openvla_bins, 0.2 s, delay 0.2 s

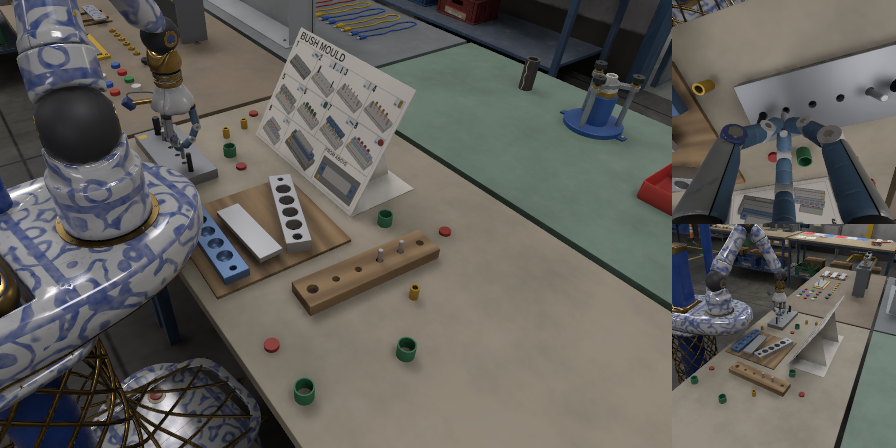R -362 -188 1171, -4 76 65, 14 -64 76, 4, tips 0 -10 146, 8 5 146, -9 5 146. Base. Camera 707, 3 -76 -64

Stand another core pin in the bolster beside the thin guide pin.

128 134 134 126 128 128 25 128 129 127 127 128 127 129 128 127 128 128 128
